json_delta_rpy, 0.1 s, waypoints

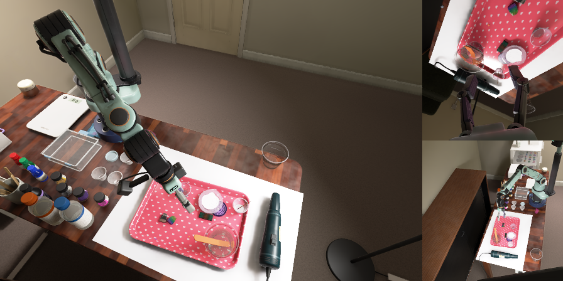R 492 121 196, 16 23 -96, -97 -11 -19, 50. Camera 712 84 696, -56 27 -79, 42 91 1

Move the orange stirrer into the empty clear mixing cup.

{"arm": {"position": {"x": 50.7, "y": -10.2, "z": -39.4}, "rotation": {"roll": 6.1, "pitch": 4.9, "yaw": -15.6}}}
